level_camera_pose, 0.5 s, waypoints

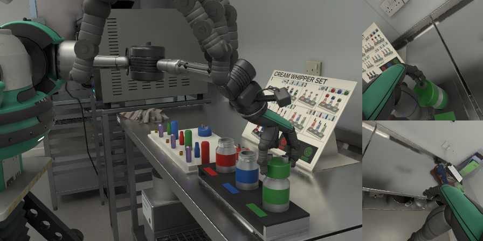R -28 28 287, -1 100 0, 99 1 -13, 96, tips 15 -12 123, 21 106 124, 4 106 125, -13 107 122, -28 104 102. L 200 286 708, 1 100 -2, -84 -1 -54, 62, tips 15 -8 124, 24 -86 125, 7 -85 125, -10 -40 66, -22 -40 59. Base. Camera 426, -1 25 97, 100 3 0
R493507322499600500599501487096t500500500i500500500m500500500r500500500l500500500 L550571427501600498416499446062t500500500i500500500m500500500r500500500l500500500 B500500500

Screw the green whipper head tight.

L550571427500600499459499409062r500500499l501501501
